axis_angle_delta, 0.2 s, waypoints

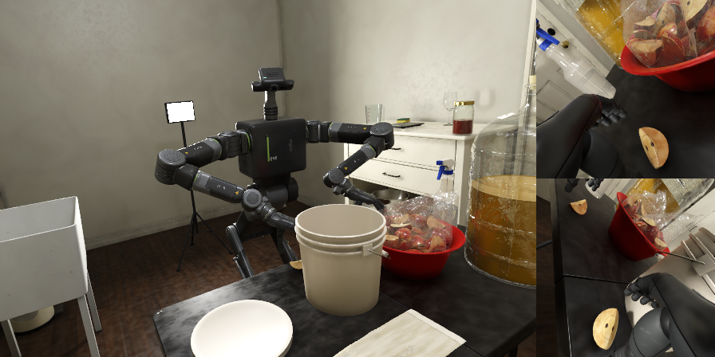R 446 -185 76, 23 8 -97, 61 76 21, 87, tips 15 -5 124, 21 98 126, 4 98 125, -12 99 122, -27 95 107. L 439 177 78, 15 14 -98, -71 -67 -20, 87, tips 15 4 124, 21 -98 126, 4 -98 125, -12 -99 122, -28 -99 105. Camera 1332 -743 595, -85 46 -25, 49 87 -8

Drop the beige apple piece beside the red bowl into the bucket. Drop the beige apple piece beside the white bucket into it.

right position: 0.2 0.0 -0.4; gripper: 8.7; thumb: 0.0 0.0 0.0; index: 0.0 0.0 -0.1; middle: 0.0 0.0 0.0; ring: 0.0 0.0 0.0; little: 0.0 0.4 -0.2
left position: 0.1 -0.1 -0.2; gripper: 8.7; thumb: 0.0 0.0 0.0; index: 0.0 0.0 0.0; middle: 0.0 0.0 -0.1; ring: 0.0 0.0 0.0; little: 0.0 0.0 0.0
